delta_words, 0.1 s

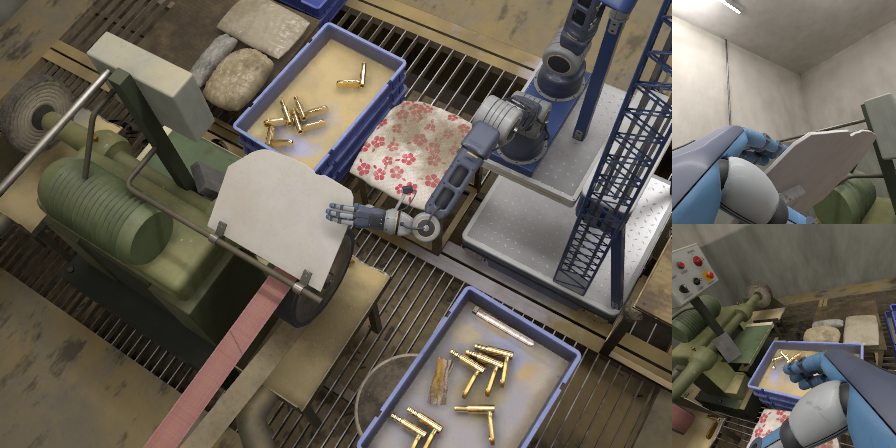R 149 1606 1553, -37 45 -81, -81 28 52, 81, tips 13 -10 103, 18 89 104, 3 90 105, -11 90 102. L -177 1595 852, -77 39 51, 61 70 38, 81, tips 12 11 103, 17 -78 107, 3 -90 105, -11 -90 102. Camera 2620, -11 89 45, 99 12 0

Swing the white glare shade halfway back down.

R right 0 tipaway 0 L right 28 up 12 near 27 tipaway 0t500500500i500490498m500500500
